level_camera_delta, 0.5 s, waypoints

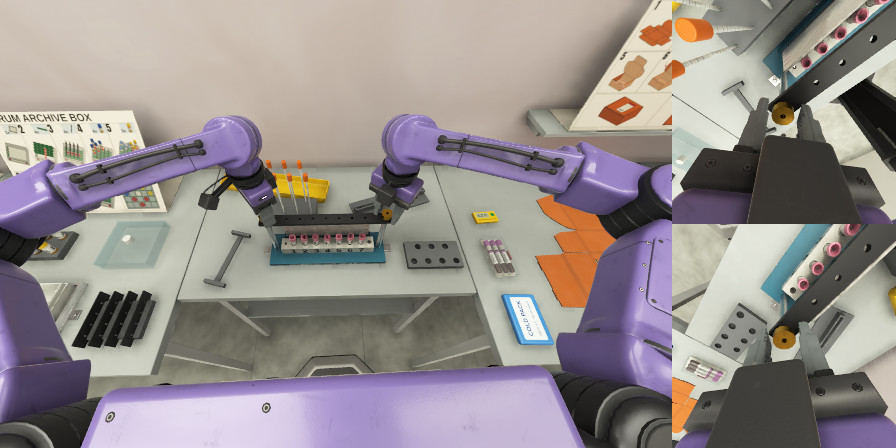R 122 471 347, 0 100 0, -79 0 62, 37. L -170 470 341, 0 100 0, 63 0 -78, 37. Base. Head -3 56. Camera 648, 0 83 56, 100 0 0

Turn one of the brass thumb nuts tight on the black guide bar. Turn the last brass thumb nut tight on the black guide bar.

R500500499500353500500 L500500500500354500500 B500500500 E500500
